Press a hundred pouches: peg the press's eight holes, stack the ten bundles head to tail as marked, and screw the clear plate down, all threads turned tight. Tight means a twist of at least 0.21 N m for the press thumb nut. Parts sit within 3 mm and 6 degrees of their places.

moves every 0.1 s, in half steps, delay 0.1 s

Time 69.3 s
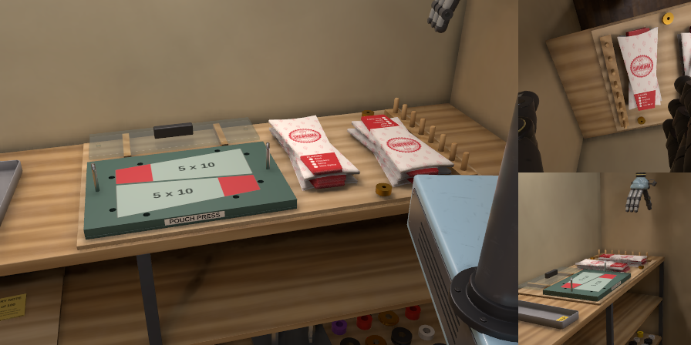C529 R610565511501600499400501505152t500408676i530590678m500590678r470590678e618442410

hold
Ri500503499r500503499
Ri500513494r500513494
Ri500521490r500521490
Ri500528482r500528482
Ri500521485r500521485
Ri500512490r500512490
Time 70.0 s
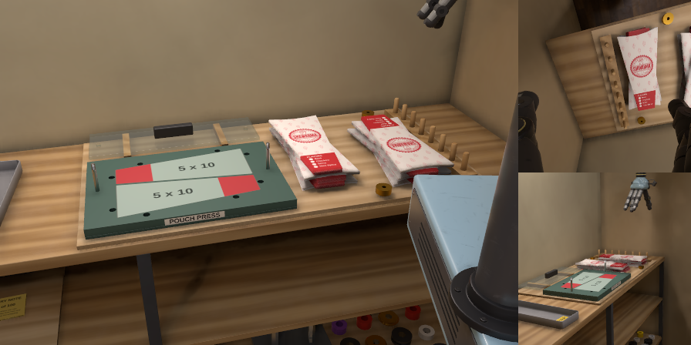C529 R610565511500600499400501505152t500407676i530614666m500590678r470614666e618442410

hold
Ri500508494r500508494
Ri500507494r500507494
R500512498t500504500m500497500
R501534492500496500500t500507500m500493500
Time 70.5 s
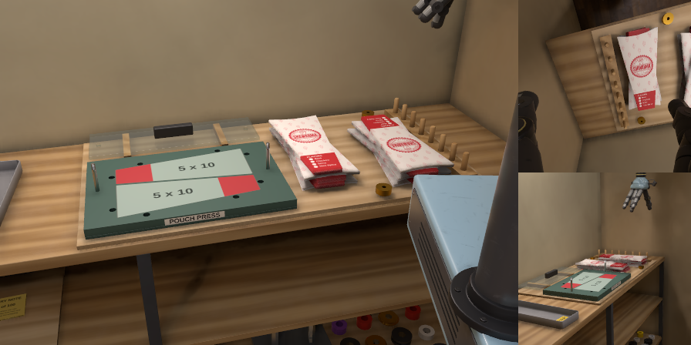C529 R610565511500600499400501505152t500407676i530623659m500590678r470623659e618442410

R501564486500492502500t500510500m500490500
R501588482500486504500t500511500m500489500
R504610478500480506500t500510499m500489499
R504626476501476508500t500508499m500489499
R502632472501476508500t500507499m500490499
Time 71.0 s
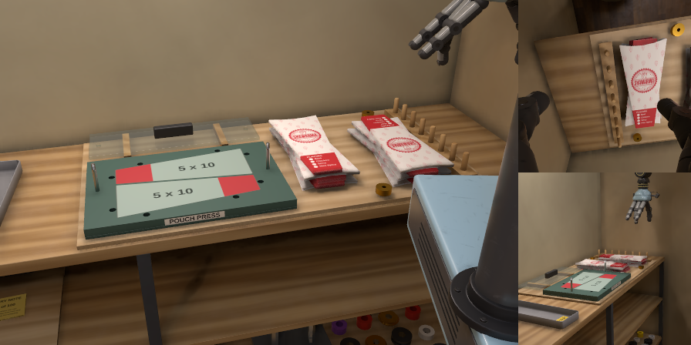C529 R611586507498600499400498494129t500422676i530625657m500574678r470625657e621445416

R502634472501476508500t500506500m500490500
R500624474499478508500t500507500m500489500
R502608478500484506500t500507500m500488500
R503582482502492502500t500508500m500488500
R501558486t500509500m500488500
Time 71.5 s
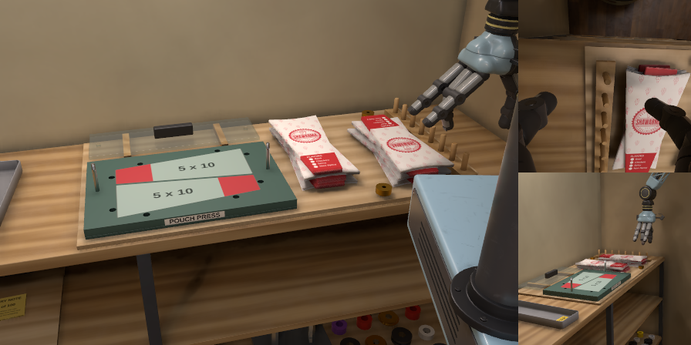C529 R611616501492600497403491477104t500431676i530625657m500558678r470625657e631455432

R499534492t500509500m500488500
R500514498500500500500t500509500m500488500
Rt500509500m500488500
Rt500509500m500488500
Rt500510500m500488500
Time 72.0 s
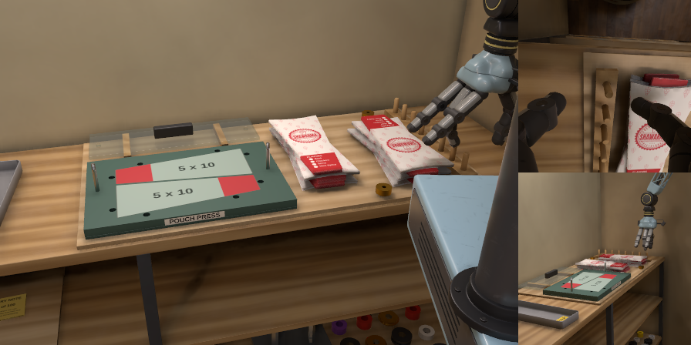C529 R611622500492600498403491476075t500442676i530625657m500541678r470625657e632458437

Rt500509500m500488500
Rt500510500m500488500
Rt500511500m500489500
Rt500512500m500496500
Rt500512500m500496500
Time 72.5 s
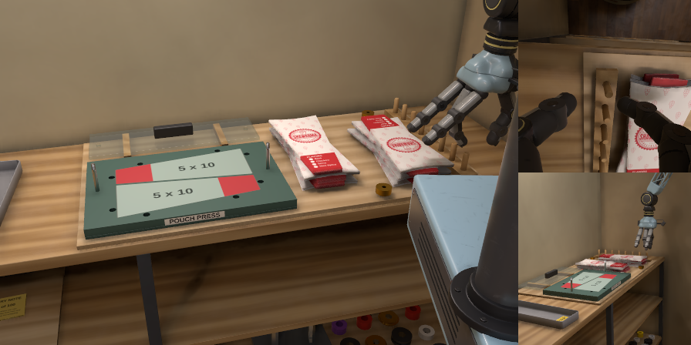C529 R611622500492600498403491476045t500456676i530625657m500524678r470625657e632458437

Rt500512500
Rt500512500
Rt500513500
Rt500502499m500496499
Rt500501499m500500501
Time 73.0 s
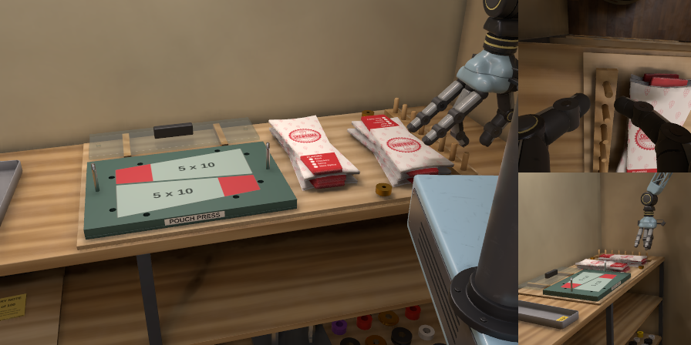C529 R611622500492600498403491476026t500472676i530625657m500522678r470625657e632458437

Rt500502500m500500501
Rt500502500m500499500
Rt500506499i500498502m500492497r500498502
Rt500501500i500500499m500500499r500500499
Rm500501500
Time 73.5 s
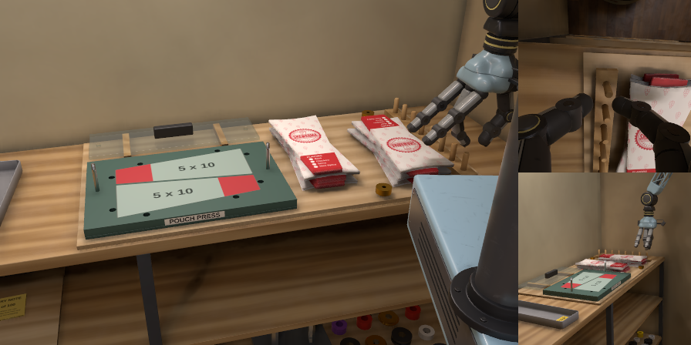C529 R611622500492600498403491476019t500475675i530624658m500517677r470624658e632458437

Rt500501501m500505502
Ri500505496m500502501r500505496
Rt500502500i500505496r500505496
hold
hold
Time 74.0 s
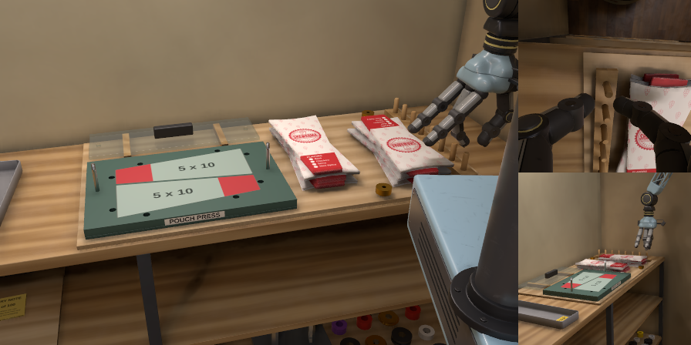C529 R611622500492600498403491476021t500476676i530623658m500521678r470623658e632458437

R494514498
R486532497t500501500m500499500
R484542497
R492540499t500504499i500498502m500494498r500498502
R498526498t500502500i500499500m500498500r500499500
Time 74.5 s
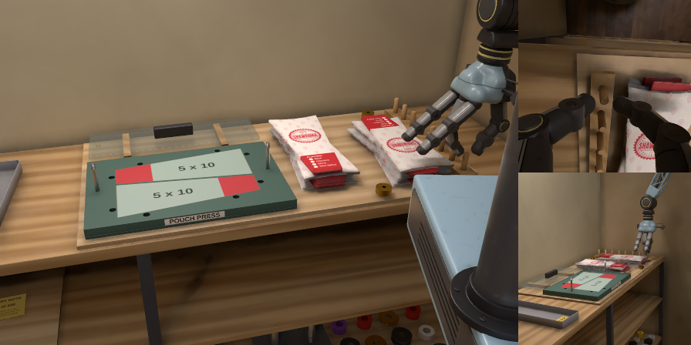C529 R609628499492600497403491476020t500477676i530625657m500520678r470625657e631461441

Rt500505500m500496500
Rm500497501
R500500500t500504500i500503497m500496500r500503497
Rt500504500m500495500
Rt500499500m500498500
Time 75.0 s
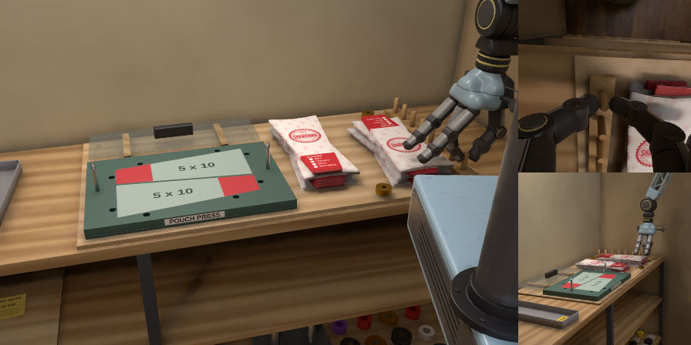C529 R609631499492600498403491476010t500482676i530619662m500515678r470619662e631463443

Rt500503499i500504496m500495498r500504496
Rt500507497i500500499m500489495r500500499
Rt500511496i500496503m500484493r500496503
R500498500i500494505r500494505
R500480500i500495504r500495504
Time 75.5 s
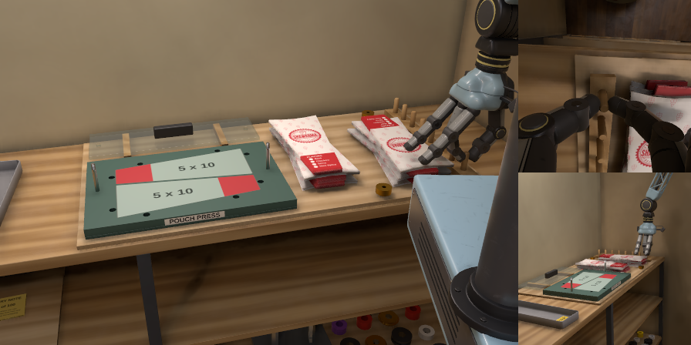C529 R609631499492600498403491476006t500483675i530614666m500513677r470614666e631463443

R500458500i500497502r500497502
R492428497i500497502r500497502
R478406496
R443406491i500497502r500497502
R405424486
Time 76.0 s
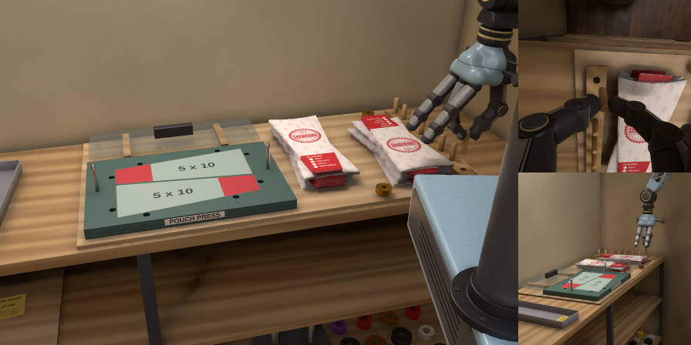C529 R606615499492600498403492476006t500483675i530609670m500513677r470609670e630456434

R373456484
R359480482
R357496480
R357500480
R355500482500500502500
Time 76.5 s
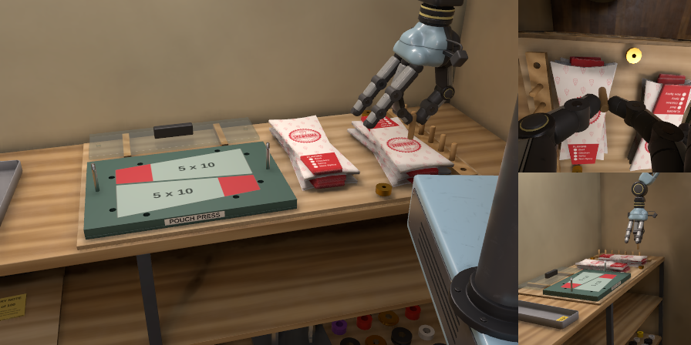C529 R574607495492600498403492476006t500483675i530607671m500513677r470607671e615450429

R355500480
R357500480
R357500480
R357500480
R357500480500500502500
